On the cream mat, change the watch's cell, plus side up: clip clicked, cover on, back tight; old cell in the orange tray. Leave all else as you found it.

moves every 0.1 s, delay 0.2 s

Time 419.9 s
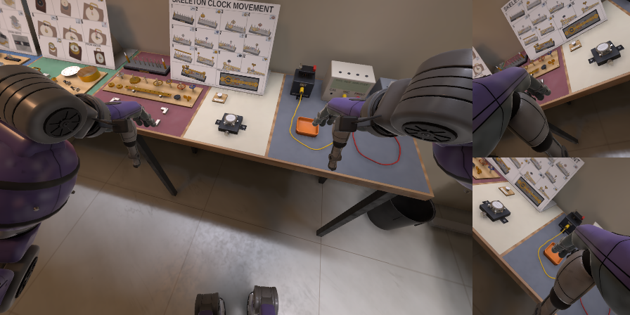C557 R547581315500600500500500600096t515488623i521606624m504606625r487607622e613556260 L445587320500600500500500400096t515512623i521394624m504394625r487393622e404586253

hold
B505500500
B517499500
B532498499
B545497499
B554497499
B557497499
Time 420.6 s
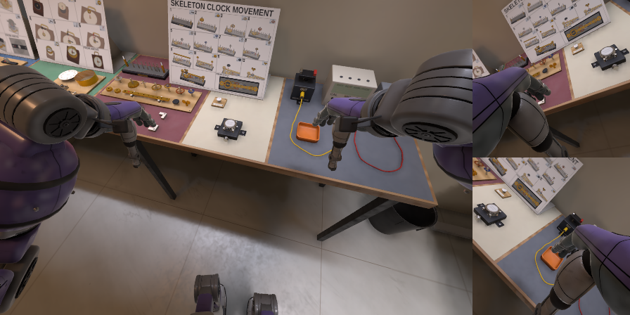C556 R547580315500600500500500600096t515488623i521606624m504606625r487607622e613556259 L445587320500600500500500400096t515512623i521394624m504394625r487393622e404586251

B554497499
B545497499
B531498499
B515499499
hold
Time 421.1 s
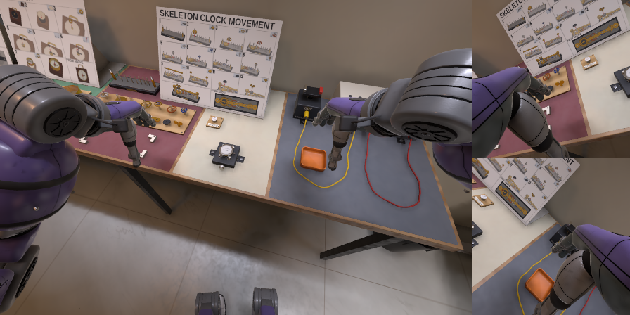C557 R547581314500600500500500600096t515488623i521606624m504606625r487607622e613556259 L445588320500600500500500400096t515512623i521394624m504394625r487393622e404586252

hold
hold
hold
hold
hold
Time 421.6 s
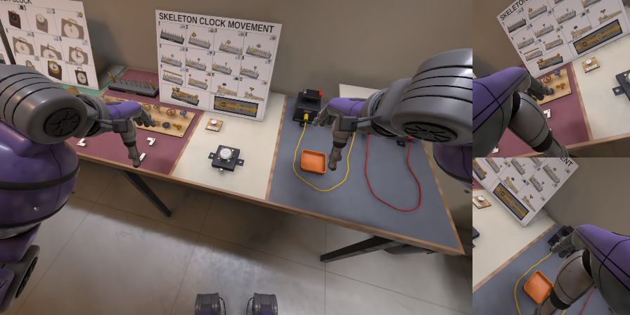C556 R547581315500600500500500600096t515488623i521606624m504606625r487607622e613556260 L445587320500600500500500400096t515512623i521394624m504394625r487393622e404586253

hold
hold
Li498500500m500513500r500505501
Li496500500m500539491r500528499
Li495500500m501556468r501560478
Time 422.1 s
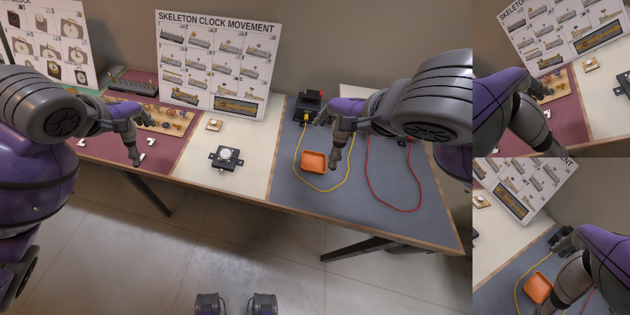C557 R547581315500600500500500600096t515488623i521606624m504606625r487607622e613556260 L445587320500600500500500400096t515512623i521394624m504394625r487393622e404586253

Lm502546454r502558452
Li498500500m502522461r505533448
Lr502508471
Lm500501493r500501491
Lm500500498r500500496
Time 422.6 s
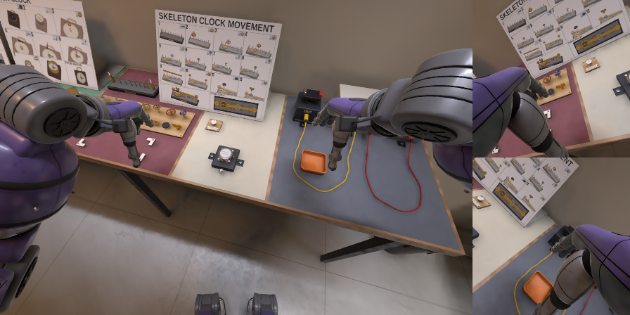C557 R547581315500600500500500600096t515488623i521606624m504606625r487607622e613556260 L445587320500600500500500400071t515512623i516395624m506456578r490460572e404586253

hold
Ri498500500m500487500r500495501
Ri496500500m500461491r500472499
Ri495500500m501444468r501440477
Rm502454454r502442452
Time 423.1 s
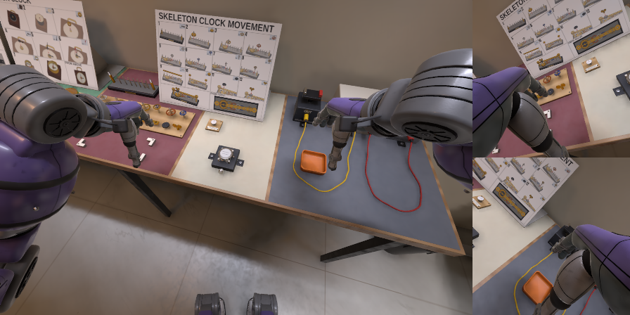C557 R547581315500600500500500600096t515488623i520606624m504598625r487603622e613556260 L445587320500600500500500400072t515512623i515394624m506456574r490460566e404586253

Ri498500500m502478461r505468452
Rr502493469
Rm501499493
Rm500500498r500500495
L500501503500505500500t500496501i500504501
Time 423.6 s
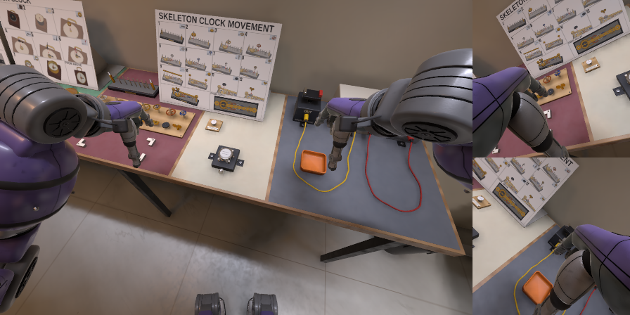C557 R547581315500600500500500600072t515488623i515605624m506544576r490540570e613556260 L445587320500600500500500400072t515512623i515394624m506456574r490460566e404586253

L500505512500516500500t500490501i500509501
Rr500500499 L500508520500527500500t500489501i500512501
L500509523500531500500t500489500i500513496
L503508522501531499500t500490495i500513489
L508510519501531499500t500488488i501513483
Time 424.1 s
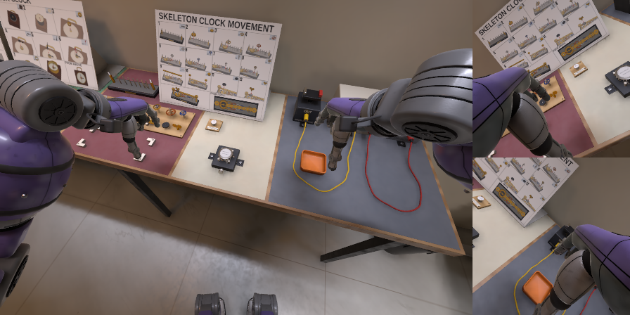C557 R547581315500600500500500600072t515488623i515606624m506544575r490540566e613556260 L445590327499600499468499405053t515500624i515409624m506456574r490460566e401583254

L512511515500531500500t501488483i500506490
L517510510500531500500t500495490i500503493
L521510506501532499500t500496493
L522509502501532499500t499498500i500503499m500500499e513500518
L522509500500531500500t500499499i500501500m500500499
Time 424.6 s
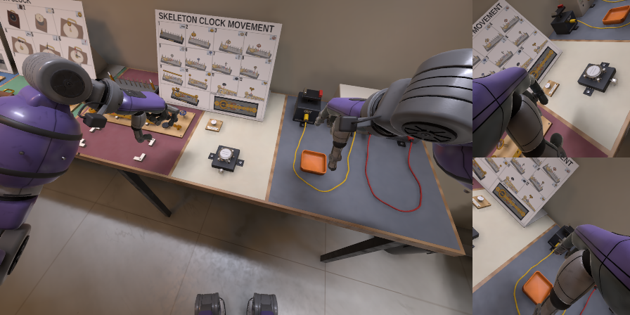C557 R547581315500600500500500600072t515488623i515606624m506544575r490540566e613556260 L451595333500600499425499434032t516486609i516421608m506456574r490460566e402580260

L523508499500531500500t500499499m500501500
L523508498500532500500m500500501
L523508498500531500500
L522508498500530500500
L522508498500531500500
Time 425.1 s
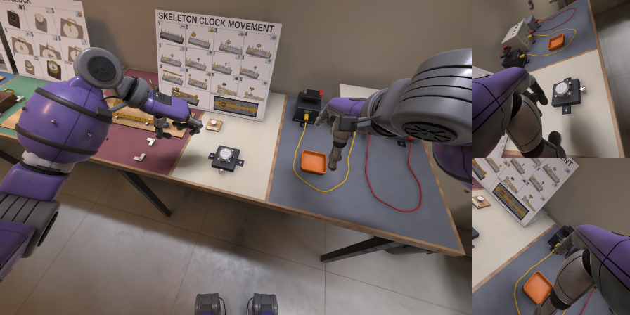C557 R547581315500600500500500600072t515488623i515606624m506544575r490540566e613556260 L463600333500600500401500487029t516484607i516423608m506457574r490460566e409578271

L522508498500531500500
L523508498500531500500
L523509498500531500500e522485524
L522509499500530500500e517479524
L521511500500531500500e519476525
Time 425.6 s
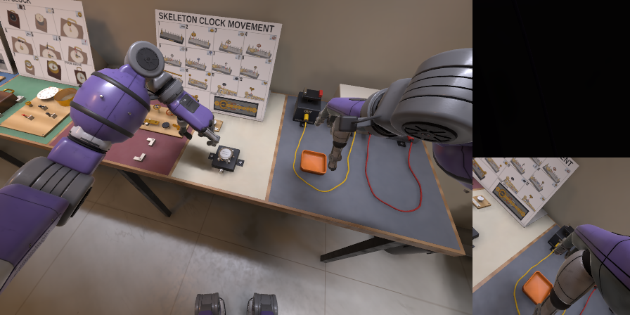C557 R547581315500600500500500600072t515488623i515606624m506544575r490540566e613556260 L476605332500600500412500548029t516483607i516423608m506456575r490460566e423573285

L521512500500531500500e525478523
L519513501501531500500e530480520
L518516502501531500500e535482517
L516517503500528500500e535483515
L514517503500522500500e533486511
